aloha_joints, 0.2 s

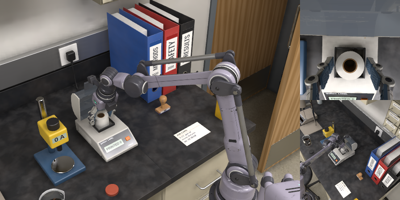R joints 21 18 112 -8 71 25, 491 -222 1007, 25 -24 -94, -71 -71 0, 68. Camera 189 781 1881, 9 -79 -61, -99 -12 0
[0.365, 0.312, 1.955, -0.146, 1.248, 0.443, 0.64]

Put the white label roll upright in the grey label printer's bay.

[0.365, 0.312, 1.955, -0.146, 1.248, 0.443, 0.70]
